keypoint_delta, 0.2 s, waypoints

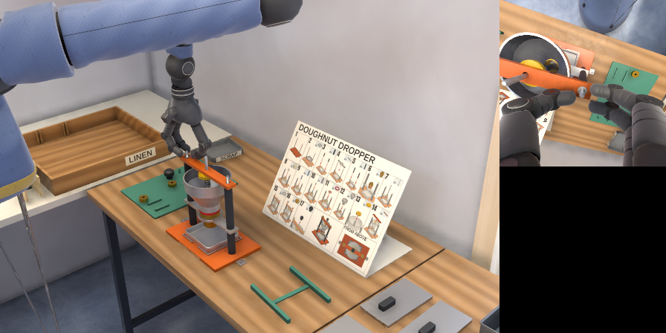R -199 798 1542, 0 100 -1, -78 1 62, 20, tips 0 -22 159, 15 20 160, -15 21 160. Base. Camera 1036, -2 48 88, 100 3 0

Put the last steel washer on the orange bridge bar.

R501497500496501503503501497t500500500i500500500m500499500 B500500500
